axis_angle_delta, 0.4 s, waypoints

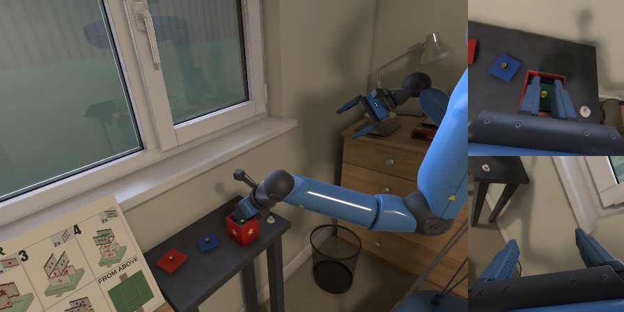R 478 35 262, 68 46 -57, 69 -11 72, 94. L 507 491 92, 70 11 -71, 15 -99 0, 22. Base. Camera -62 825 593, 78 -46 -42, -55 -83 -11

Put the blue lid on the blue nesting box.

right position: 0.0 0.0 0.0
left position: 1.3 3.7 2.9; rotation: 0.16 -0.91 -0.38 4.3; gripper: 3.6
base: 0.0 0.0 0.0
